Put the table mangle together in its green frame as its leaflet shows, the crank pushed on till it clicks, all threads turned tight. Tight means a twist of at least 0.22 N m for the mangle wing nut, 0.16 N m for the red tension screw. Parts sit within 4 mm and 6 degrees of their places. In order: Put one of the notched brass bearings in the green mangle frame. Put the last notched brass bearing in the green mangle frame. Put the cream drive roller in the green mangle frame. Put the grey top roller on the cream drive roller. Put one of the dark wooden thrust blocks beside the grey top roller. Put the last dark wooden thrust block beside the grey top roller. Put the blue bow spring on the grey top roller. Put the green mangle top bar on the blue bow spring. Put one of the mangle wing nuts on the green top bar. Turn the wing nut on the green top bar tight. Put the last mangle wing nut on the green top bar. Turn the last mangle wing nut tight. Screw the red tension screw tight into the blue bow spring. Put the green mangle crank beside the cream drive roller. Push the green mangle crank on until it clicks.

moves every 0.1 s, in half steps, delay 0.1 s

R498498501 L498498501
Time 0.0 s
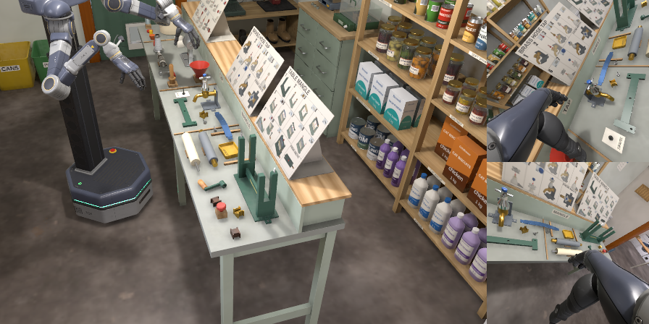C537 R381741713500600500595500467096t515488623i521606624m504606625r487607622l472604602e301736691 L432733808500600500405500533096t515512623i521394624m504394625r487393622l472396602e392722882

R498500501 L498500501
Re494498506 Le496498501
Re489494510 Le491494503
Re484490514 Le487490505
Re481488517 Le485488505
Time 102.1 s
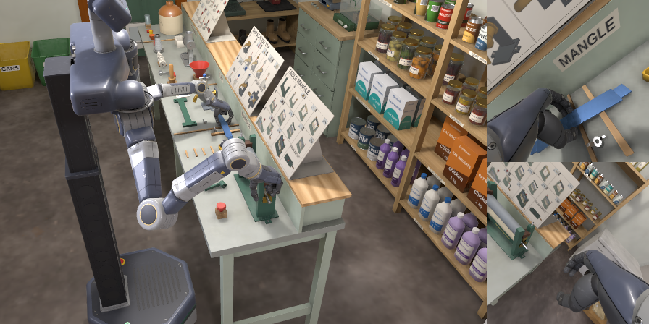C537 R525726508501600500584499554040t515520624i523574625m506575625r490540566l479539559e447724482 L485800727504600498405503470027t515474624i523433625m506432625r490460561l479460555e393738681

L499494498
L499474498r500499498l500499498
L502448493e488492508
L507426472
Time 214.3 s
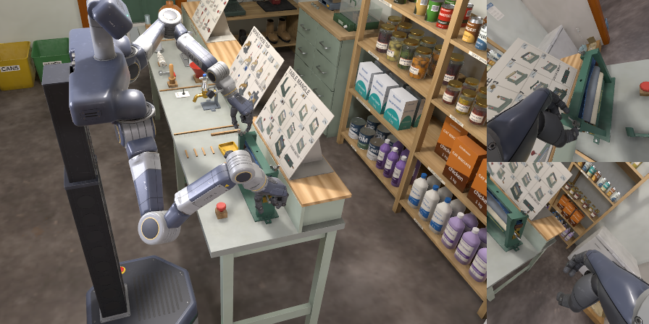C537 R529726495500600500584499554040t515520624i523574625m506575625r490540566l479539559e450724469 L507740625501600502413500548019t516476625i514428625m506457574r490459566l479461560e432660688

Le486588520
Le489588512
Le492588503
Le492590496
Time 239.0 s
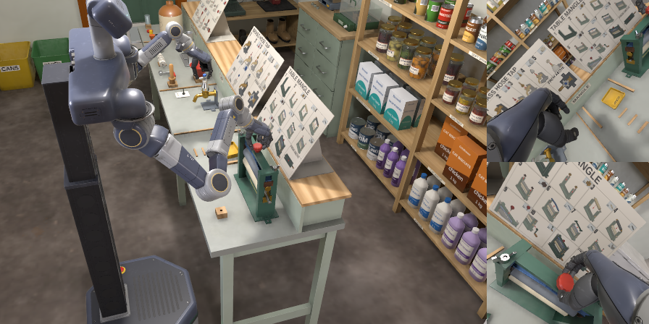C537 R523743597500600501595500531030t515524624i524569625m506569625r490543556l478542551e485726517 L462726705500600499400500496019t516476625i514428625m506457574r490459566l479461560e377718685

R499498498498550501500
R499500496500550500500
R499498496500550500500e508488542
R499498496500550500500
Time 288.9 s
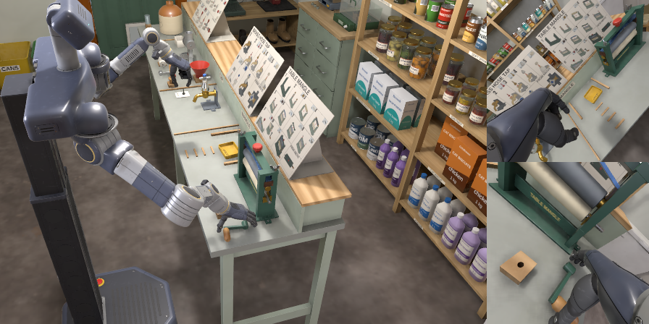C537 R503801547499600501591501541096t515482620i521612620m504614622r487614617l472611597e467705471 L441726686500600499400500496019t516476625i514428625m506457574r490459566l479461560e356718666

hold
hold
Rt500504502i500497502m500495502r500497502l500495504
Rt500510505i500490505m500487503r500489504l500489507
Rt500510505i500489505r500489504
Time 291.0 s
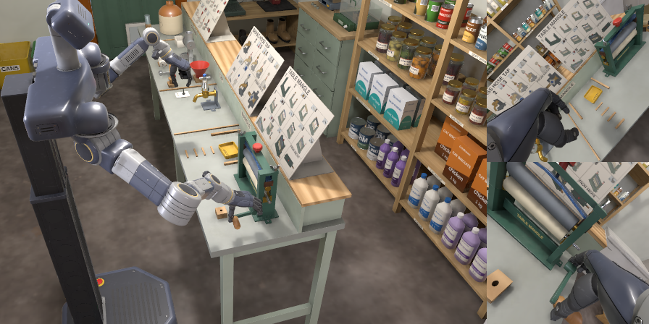C537 R513782547516599505588484545095t515492624i521604625m504601625r487595622l472596606e466697464 L441726686500600499400500496019t516476625i514428625m506457574r490459566l479461560e356718666

R566508494507488466500
R544534493504492475500
R521538495504496486500
R504526499502498493500
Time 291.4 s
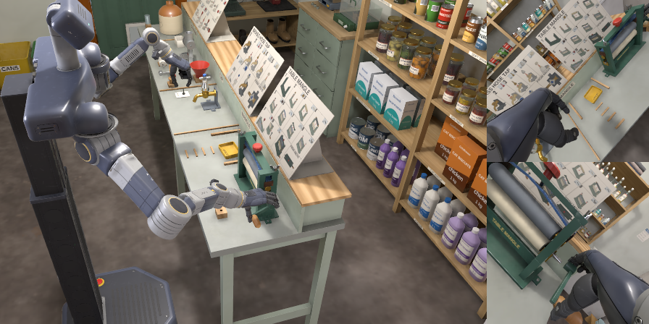C537 R528779546538592511577462551095t515492624i521604625m504601625r487595622l472596606e459708461 L441726686500600499400500496019t516476625i514428625m506457574r490459566l479461560e356718666

hold
hold
hold
hold
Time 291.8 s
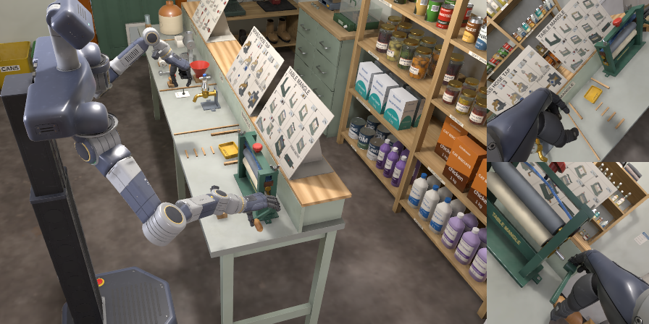C537 R529783546541591512576459551095t515492624i521604625m504600625r487595622l472596606e455714462 L441726686500600499400500496019t516476625i514428625m506457574r490459566l479461560e356718666

hold
hold
R498498501t500536502i500478504
hold
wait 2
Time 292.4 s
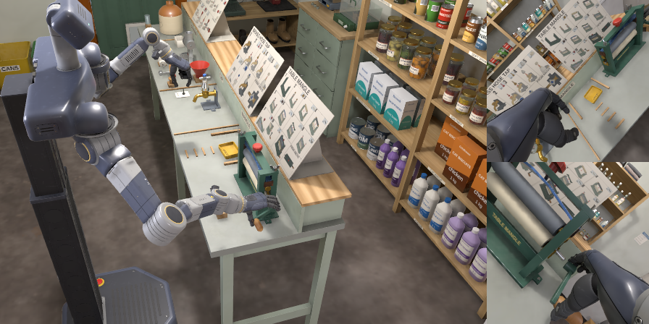C537 R529783546540591512576459551095t514492624i521604625m504600625r487595622l472596606e456714462 L441726686500600499400500496019t516476625i514428625m506457574r490459566l479461560e356718666

R500500500507500502500
R501498502515500505500
R499498504517500505500
R499498503512500504500
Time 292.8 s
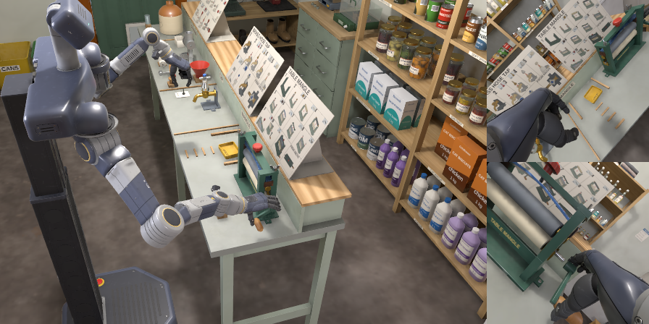C537 R529783547538590519577458548095t514492624i521604625m504600625r487595622l472596606e454716462 L441726686500600499400500496019t516476625i514428625m506457574r490459566l479461560e356718666

R498498501507500502500t502536503
R499498498
hold
hold
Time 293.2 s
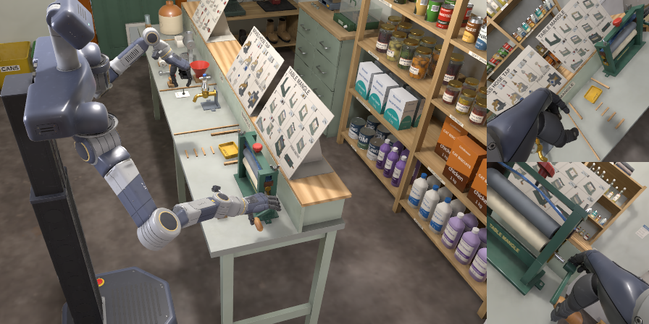C537 R529783547537590523577456546095t514492624i521604625m504600625r487595622l472596606e452718461 L441726686500600499400500496019t516476625i514428625m506457574r490459566l479461560e356718666

hold
R497496503
R494496506498502501500t503536503
R494498508
R496498508499500498500e508498506
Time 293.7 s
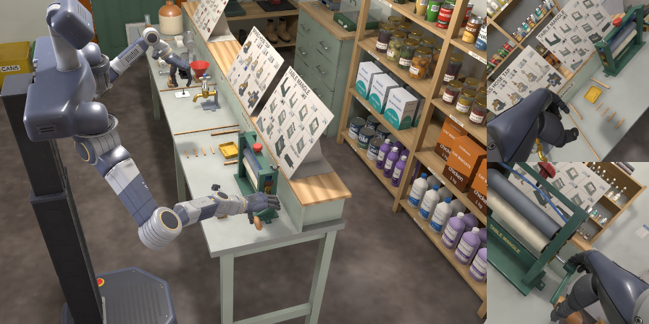C537 R528782548537590522578457546095t514492624i521604625m504600626r487595622l472596606e452718462 L441726686500600499400500496019t516476625i514428625m506457574r490459566l479461560e356718666

R496498506
R494498506
R494498508
R495498510
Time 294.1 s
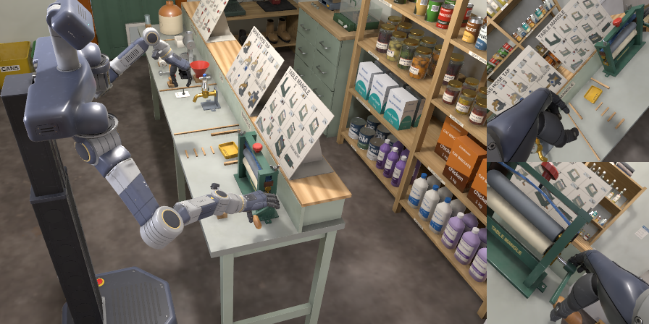C537 R528782550538590522577456546095t515492624i521604625m504600626r487595622l472596606e453718463 L441726686500600499400500496019t516476625i514428625m506457574r490459566l479461560e356718666

R496498508
R496498508
R494498508
R496498508
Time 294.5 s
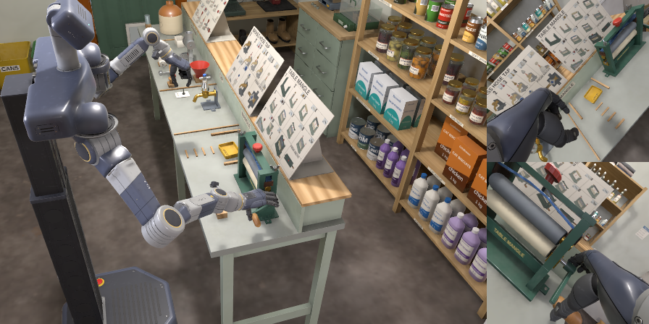C537 R527782552538590522577456546095t515492624i521604625m504600626r487595622l472596606e454718464 L441726686500600499400500496019t516476625i514428625m506457574r490459566l479461560e356718666

hold
hold
R497498499
hold
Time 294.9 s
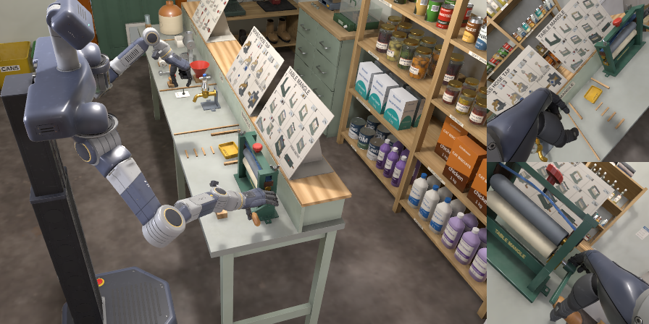C537 R527782553538590522577456546095t515492624i521604625m504600626r487595622l472596606e454718464 L441726686500600499400500496019t516476625i514428625m506457574r490459566l479461560e356718666

R497500499t501527504i499484504m501489500l501499501
Rt500509502i500495501m500496500l500500501
R499498498t500499500i500501500m500501500r500501500l500501500
R500498500
Rt500499500i500501500m500501500r500502500l500503499
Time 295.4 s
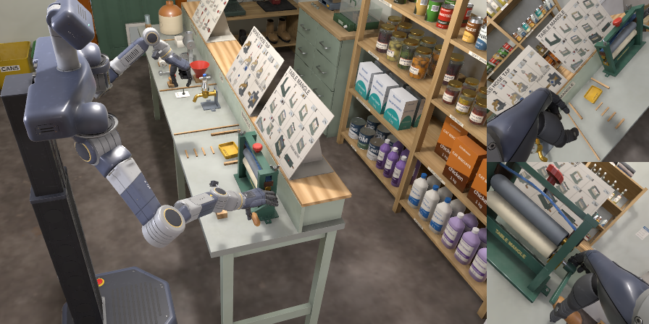C537 R527782553538590522577456546096t515490624i521605624m504601625r487595622l472595607e454719464 L441726686500600499400500496019t516476625i514428625m506457574r490459566l479461560e356718666

R499498498m500501500r500502500
R499498498t500498499i500501499m500504500r500505500l500503498
Rr500508500l500505497
R500498500t500497499i500502499m500505499r500509499l500508496
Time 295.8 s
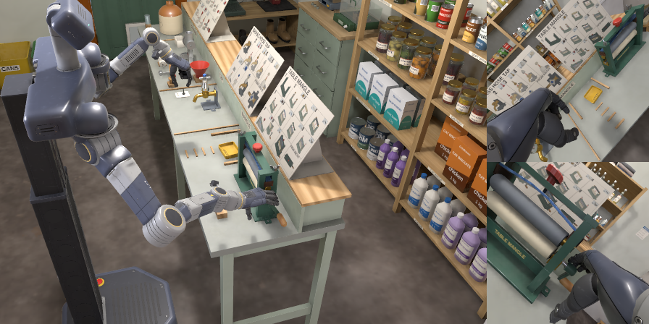C537 R527782554538590522577456546096t515489623i521605624m504602626r487598622l472597606e455718465 L441726686500600499400500496019t516476625i514428625m506457574r490459566l479461560e356718666

Ri500503499l500507496
Ri500504499l499507496
Ri500505498l499504498
Rt500499499m500501499r500502499l500504497
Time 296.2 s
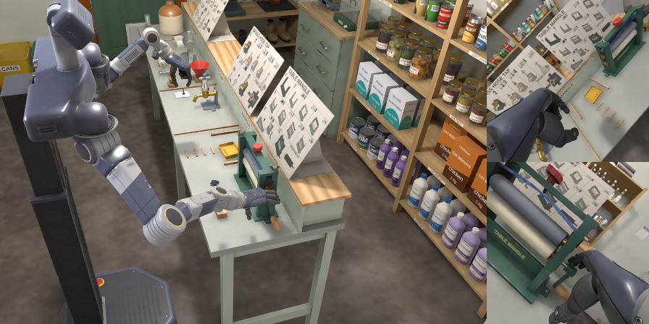C537 R527782554538590522577456546096t515486622i521606624m504607625r487607621l473602603e455718465 L441726686500600499400500496019t516476625i514428625m506457574r490459566l479461560e356718666

Ri500501499l500504497
Rt500497499i500501499m500503499r500503499l500504498
Rt500498499
Rt500497498i500503498m500503498r500503498l500502499
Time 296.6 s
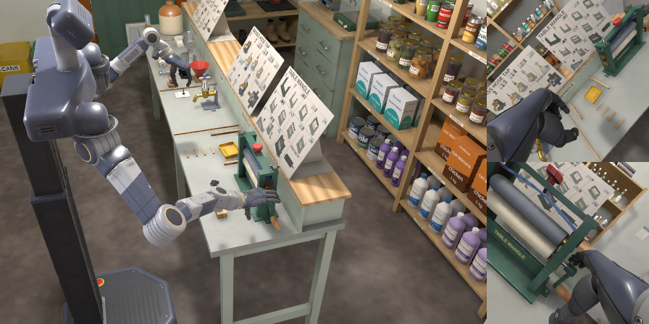C537 R527782554538590522577456546096t515485622i521608623m504609624r487609620l472608600e455718465 L441726686500600499400500496019t516476625i514428625m506457574r490459566l479461560e356718666

Ri500502499m500502499
hold
hold
hold
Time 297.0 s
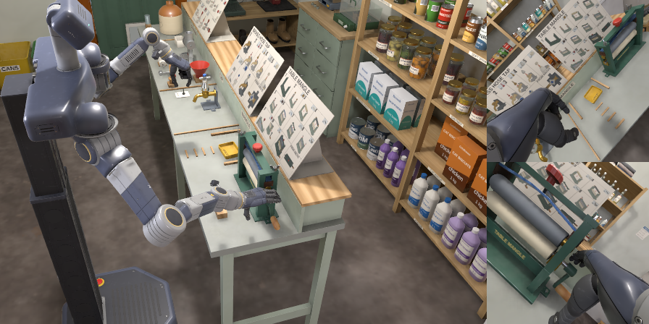C537 R527782554538590522577456546096t515482620i521611621m504612623r487612618l472610599e455718465 L441726686500600499400500496019t516476625i514428625m506457574r490459566l479461560e356718666

hold
R497486478
R496474457
R497474455
R496480465
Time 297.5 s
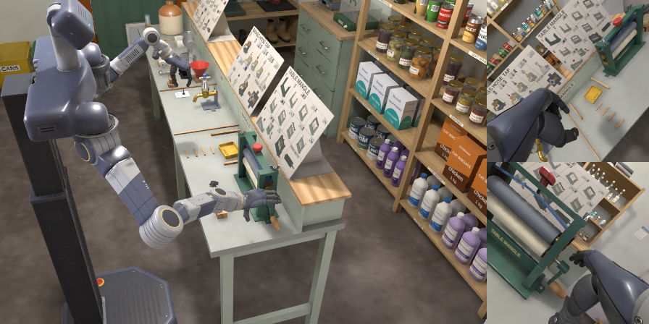C537 R527779548538590522577456546096t515482620i521611621m504612623r487612618l472610599e453716461 L441726686500600499400500496019t516476625i514428625m506457574r490459566l479461560e356718666

R497488480
hold
hold
hold
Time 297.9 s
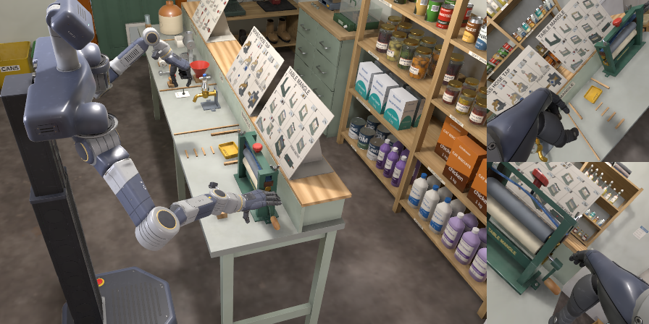C537 R527777545538590522577456546096t515482620i521611621m504612623r487612618l472610599e452713457 L441726686500600499400500496019t516476625i514428625m506457574r490459566l479461560e356718666

hold
Rt518511504i501506497m500503500r500501500
Rt547538500i502515492m500514497r500507498l499502499
Rt560570484i504525483m500526491r498516493l496502498
Rt540590462i505525480m501530487r497521489l491510491
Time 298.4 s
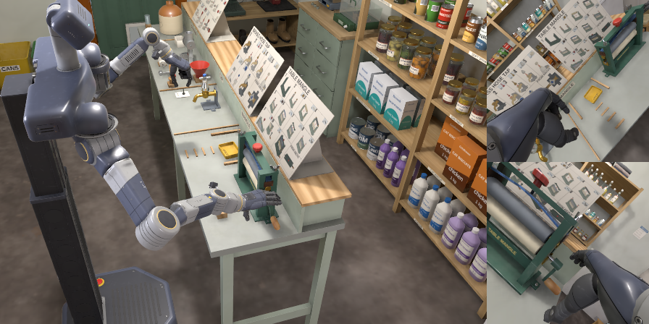C537 R527777545538590522577456546096t535494623i522618618m504617622r487614618l472610599e452713457 L441726686500600499400500496019t516476625i514428625m506457574r490459566l479461560e356718666

Rt498586455m501525485r496520487l490511489
Rm500516487r497512490
Rt479526485i500502497m500506494r498510491
Rt490504500i496491509m500496503r499504496
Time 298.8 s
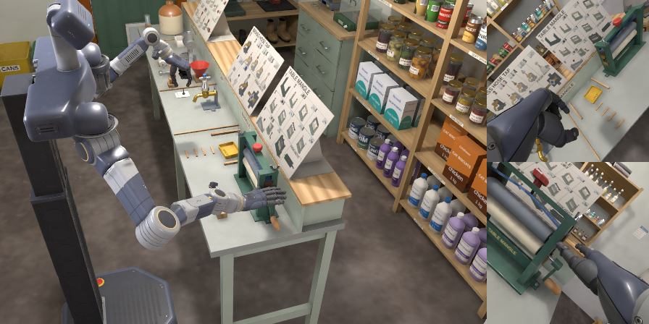C537 R527777545538590522577456546036t568595579i527642599m504651605r483638604l463618591e452713457 L441726686500600499400500496019t516476625i514428625m506457574r490459566l479461560e356718666

Rt494488509i490462526m499459521r500483511l499495503
Rt489472513i491429529m500411508r504429517l504460515
Rt479460508i496418515m502404471r507403483l513427496
Rt469458496i499446502m503437451r507425455l515429466
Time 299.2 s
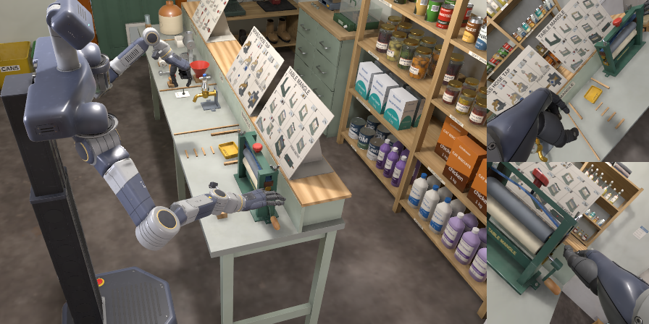C537 R527777545538590522577456546002t553590585i518607624m503607624r483616616l462609599e452713457 L441726686500600499400500496019t516476625i514428625m506457574r490459566l479461560e356718666

Rr504467454l505461456
Rt487484495i499495499l504492473
Rt496495498i500496499m500499496r500499493l504500491
R499498496502500499500t497495498i501496499r500500496l502500497
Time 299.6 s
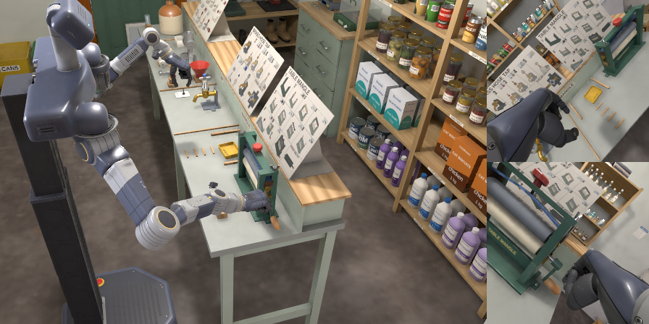C537 R527777545538590522577456546000t524549582i517553626m506544576r490540571l476538563e452713457 L441726686500600499400500496019t516476625i514428625m506457574r490459566l479461560e356718666

R497496491512494498500i501495498r500500497
R494494483524488496500i500498499r500500498
R494490470537482491500i500498500
R494490464545478490500i500500501
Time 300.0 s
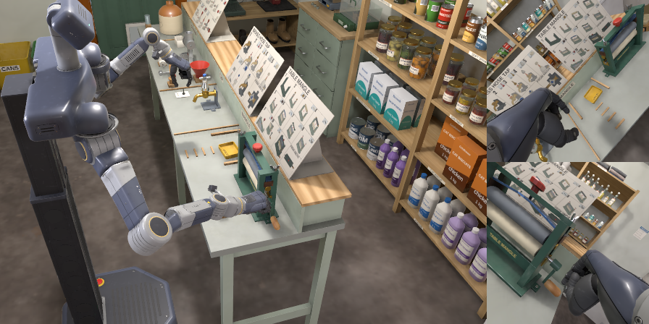C537 R526776543538587531574451546000t521544580i517548624m506544575r490540566l478538560e444719455 L441726686500600499400500496019t516476625i514428625m506457574r490459566l479461560e356718666

R493492462550478493500
R496492470556480495500
R505494483557488505500
R516496498553498519500
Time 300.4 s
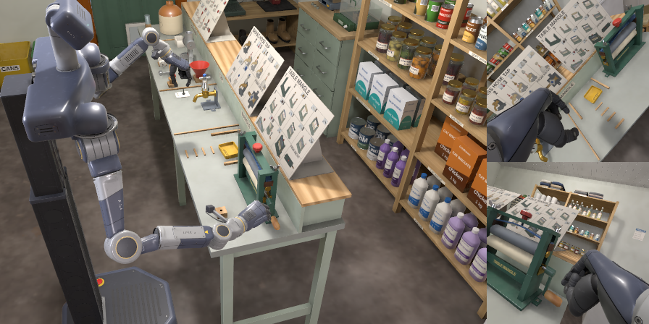C537 R526773537535566566565432534000t521544580i518546624m506544574r490540566l478538560e424739465 L441726686500600499400500496019t516476625i514428625m506457574r490459566l479461560e356718666

R524496513545508533500
R526498525538514542500
R528500532532518548500
R529502534528518550500
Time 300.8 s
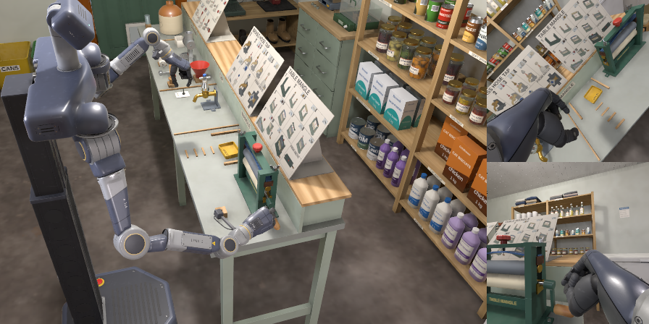C537 R530772540526546585580441507000t521544580i518546624m506544574r490540566l478538560e428741471 L441726686500600499400500496019t516476625i514428625m506457574r490459566l479461560e356718666

R526508531524516545500
R521516524521514537500
R513526514512510521500
R504532505505504507500
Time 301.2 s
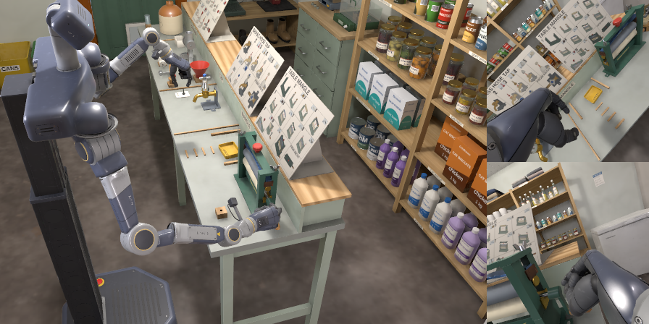C537 R536774548522537590595472488000t521544580i518546624m506544574r490540566l478538560e434740473 L441726686500600499400500496019t516476625i514428625m506457574r490459566l479461560e356718666

R497522499501502502500
hold
hold
R497500499
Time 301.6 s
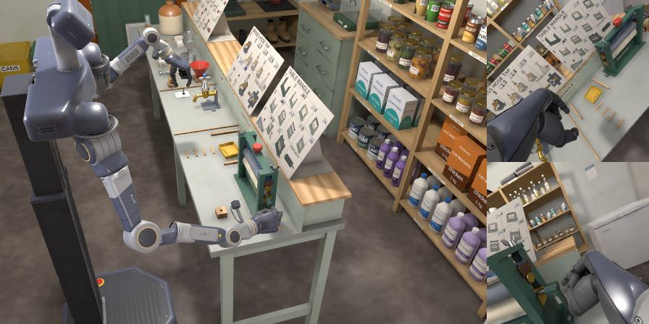C537 R537779548523536591596476485000t521544580i518546624m506544574r490540566l478538560e435741476 L441726686500600499400500496019t516476625i514428625m506457574r490459566l479461560e356718666

hold
R499500503
R498498507
R494498508
R494498508
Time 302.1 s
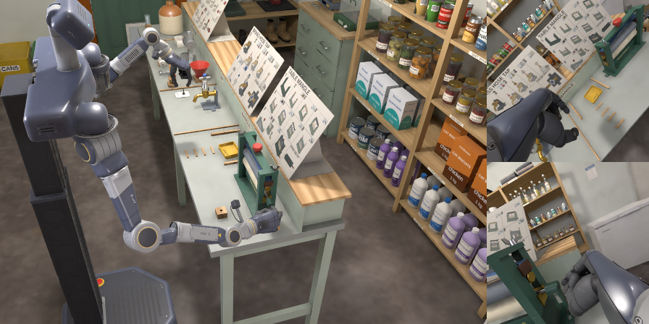C537 R537779549523536590596475486000t521544580i518546624m506544574r490540566l478538560e435741477 L441726686500600499400500496019t516476625i514428625m506457574r490459566l479461560e356718666

R494498508
R495498510
R495498510
R493498511
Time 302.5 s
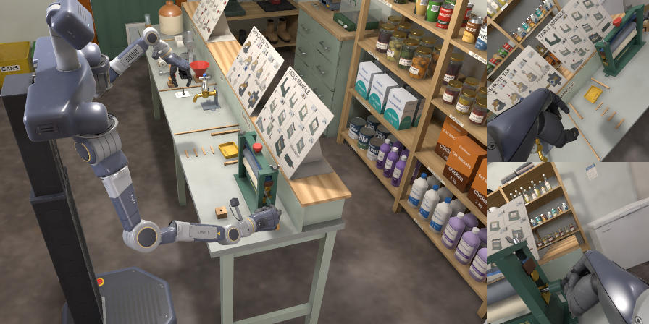C537 R536779551523536590596475485000t521544580i518546624m506544574r490540566l478538560e434742478 L441726686500600499400500496019t516476625i514428625m506457574r490459566l479461560e356718666

R495500510i499502501
R493500511
R493500515
R492500520i500502501
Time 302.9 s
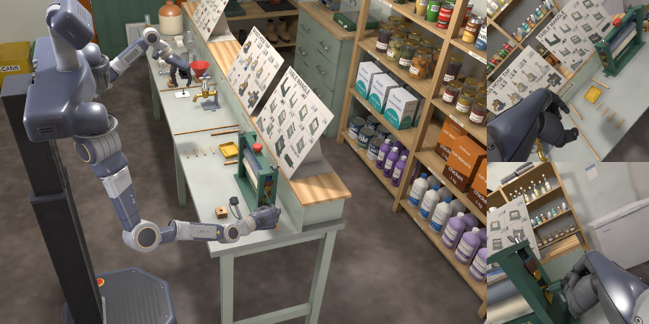C537 R536779552524536590596475485000t521544580i517547624m506544574r490540566l478538560e434743478 L441726685500600500400500496019t516476625i514428625m506457574r490459566l479461560e356718666

R491500522i500501500
R490500527
R490500531
R487500534i499503501
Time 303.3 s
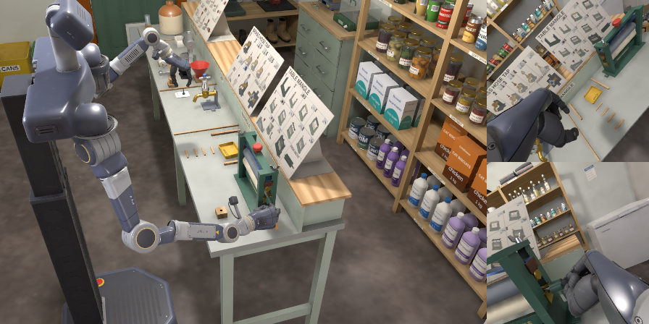C537 R536779553524536590596476484000t521544580i517547624m506544574r490540566l478538560e433743479 L442725685500600500400500497019t516476625i514428625m506457574r490459566l479461560e356718666

R483500538
R483500542
R485500548499494498500
R499500504500496500500 B500500500
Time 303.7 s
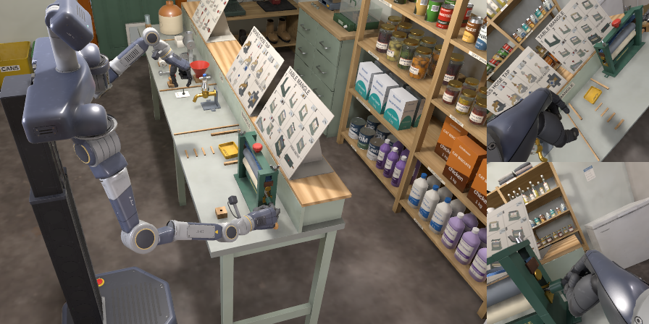C537 R535779553525536590595476483000t521544580i517548625m506544574r490540566l478538560e432744479 L441725684500600500400500497019t516476625i514428625m506457574r490459566l479461560e356718666

hold
hold
Ri499500500
R494498506499498498500i500501500
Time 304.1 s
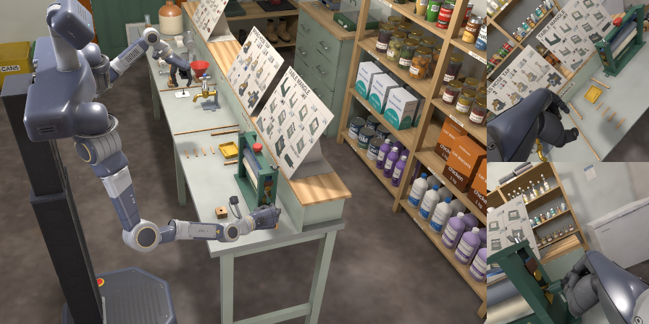C537 R536779553524536590596476484000t521544580i517548625m506544574r490540566l478538560e433743479 L442726686500600499400500496019t516476625i514428625m506457574r490459566l479461560e356718666

Ri500499500
R499496496499496498500
R500488475
R497472455
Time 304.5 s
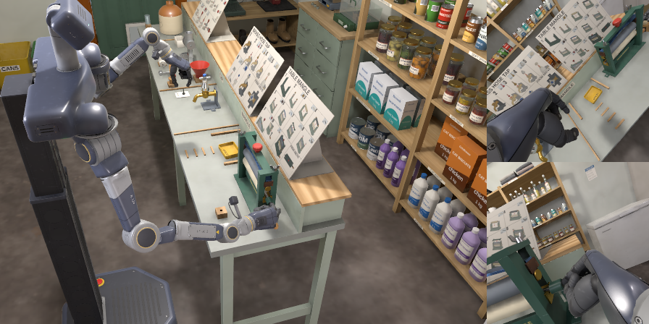C537 R536779553523536590596475485000t521544580i517549625m506544574r490540566l478538560e434743478 L441726686500600500400500496019t516476625i514428625m506457574r490459566l479461560e356718666

R484454448
R465438449
R446432449
R435434447
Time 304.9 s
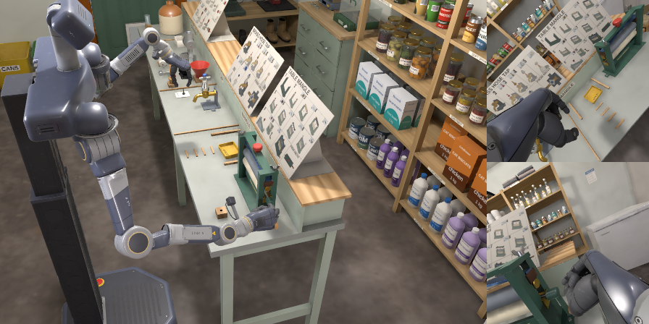C537 R532769543523536590596475485000t521544580i517548625m506544574r490540566l478538560e429739467 L441726686500600499400500497019t516476625i514428625m506457574r490459566l479461560e356718666

R427442443
R428456445
R434468451
R448478459
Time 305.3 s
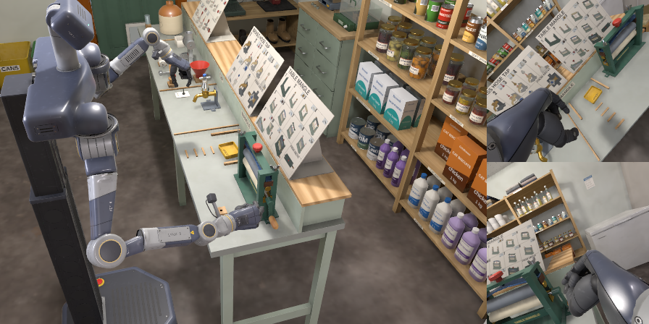C537 R517757531524536590596475485000t521544580i517548625m506544574r490540566l478538560e414731452 L441726686500600499400500497019t516476625i514428625m506457574r490459566l479461560e356718666

R462488469
R474494480
hold
hold
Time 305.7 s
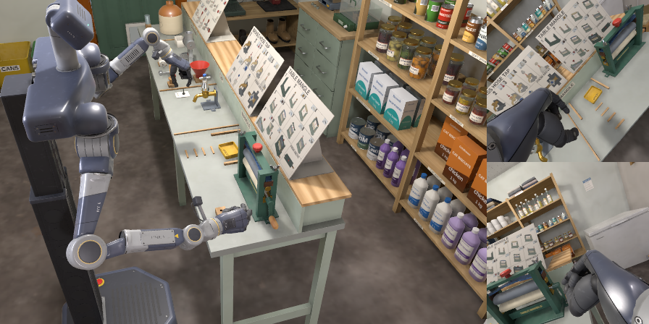C537 R508754524524536590596475485000t521544580i517548625m506544574r490540566l478538560e404726447 L441726686500600499400500497019t516476625i514428625m506457574r490459566l479461560e356718666

hold
hold
Rt500501501i500502500
Rt499499516i499515504m499501509r500499504
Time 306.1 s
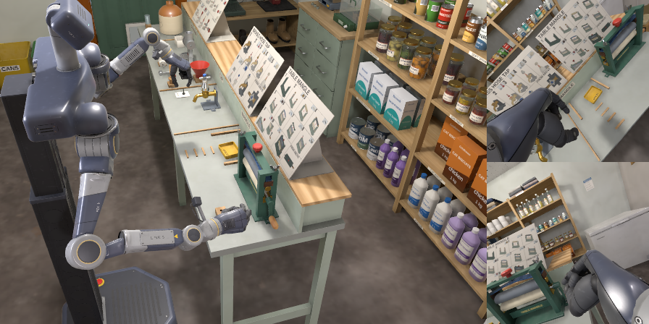C537 R508754524523536590596475486000t521544580i517548625m506544574r490540566l478538560e404726447 L442726686500600499400500497019t516476625i514428625m506457574r490459566l479461560e356718666

Rt497484537i500536504m498512532r499499521l500498512
Rt495456541i503548500m498533546r498523548l499508536
Rt496450527m499554539r497558550l495540547
R497498499t497460507i504528495m500549519r499560532l494562531
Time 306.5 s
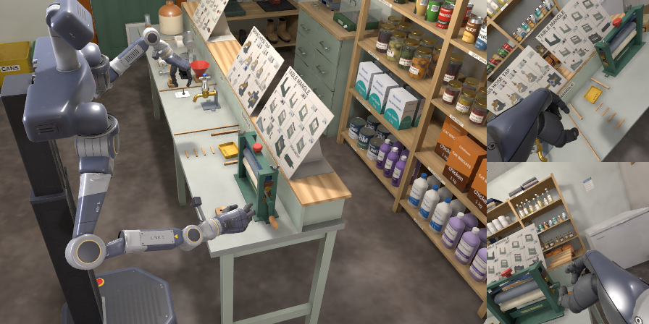C537 R508754524523536590596475486041t517518622i518585629m504563616r489548604l477539586e404726447 L442726686500600499400500497019t516476625i514428625m506457574r490459566l479461560e356718666

Rt499480498m500531504r499543508l496551508
Rm500514499r500519498l499527495
Rr500509498l500512494
Rl499507496
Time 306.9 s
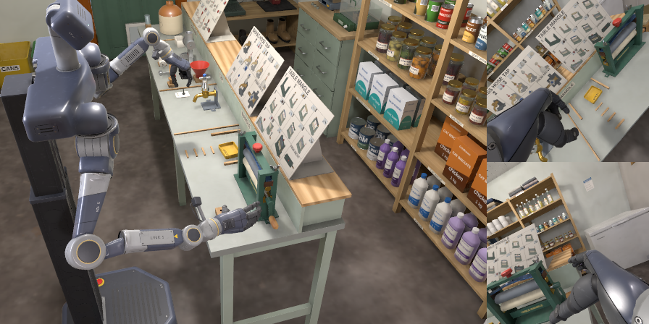C537 R508754524523536590596475486096t515488623i521605624m504605625r487604622l473599605e404726447 L442726686500600499400500497019t516476625i514428625m506457574r490459566l479461560e356718666

hold
hold
Rl500501500
hold
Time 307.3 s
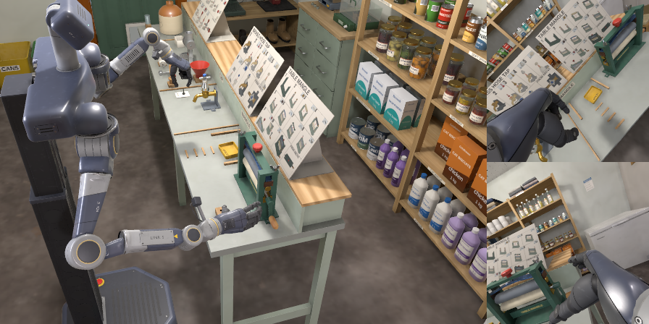C537 R508754524523536590596475486096t515488623i521606624m504607625r488607621l472604602e404726447 L442726686500600499400500497019t516476625i514428625m506457574r490459566l479461560e356718666

hold
hold
hold
hold
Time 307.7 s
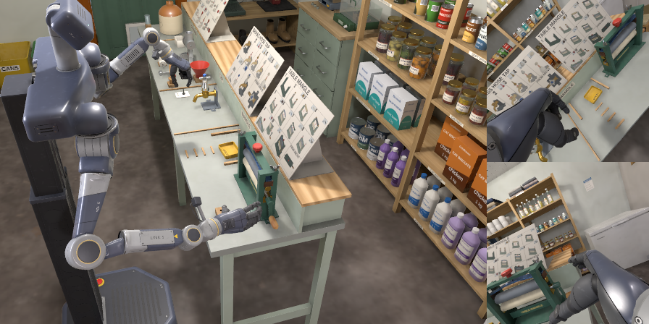C537 R508754524523536590596475486096t515488623i521606624m504607625r488607621l472605602e404726447 L442726686500600499400500497019t516476625i514428625m506457574r490459566l479461560e356718666

hold
hold
hold
hold
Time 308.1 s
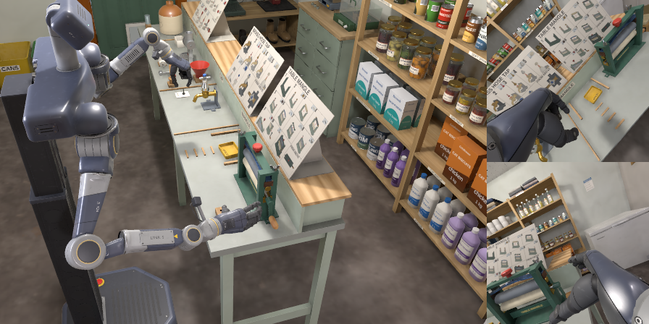C537 R508754524523536590596475486096t515488623i521606624m504607625r488607621l472605602e404726447 L442726686500600499400500497019t516476625i514428625m506457574r490459566l479461560e356718666

done
